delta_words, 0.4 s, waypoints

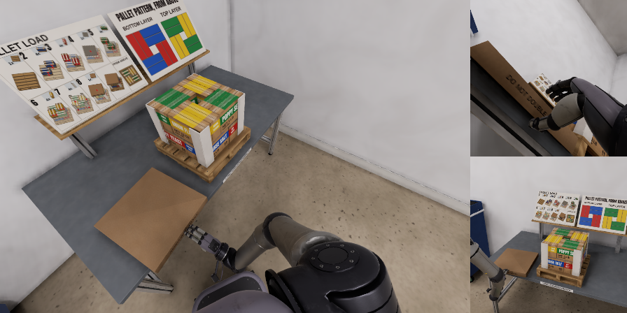R -169 765 195, -83 32 46, -28 -95 16, 57, tips 13 5 105, 18 74 105, 4 74 105, -11 75 102. Base. Head -23 53. Camera 789, 0 80 60, 100 0 0

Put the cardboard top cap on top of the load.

R left 30 down 4 away 18 tipaway 0t500500500i500500500m500500500r500500500 B500500500
